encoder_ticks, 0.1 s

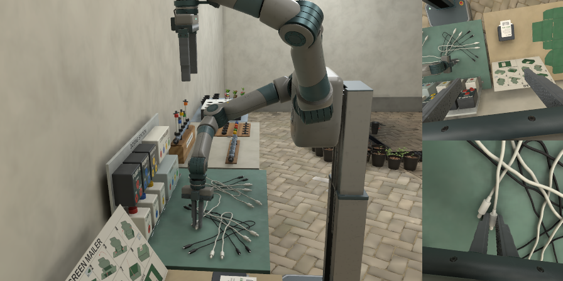R joints 72 -5 -110 76 75 -59 6, 531 177 15, 3 15 -99, -99 16 0, 13. L joints -12 135 28 75 132 -109 9, 479 511 713, 0 0 -100, 0 100 0, 128. Torso joints 828. Base. Camera 288 1671 887, 11 -94 -31, -99 -11 -3
2873,1992,792,2912,2904,1375,2121,13,1916,3585,2370,2904,3548,811,2148,128,828,0,0,2048

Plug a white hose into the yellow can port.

2873,1991,792,2912,2905,1375,2120,0,1916,3585,2370,2904,3548,811,2149,128,828,0,0,2048
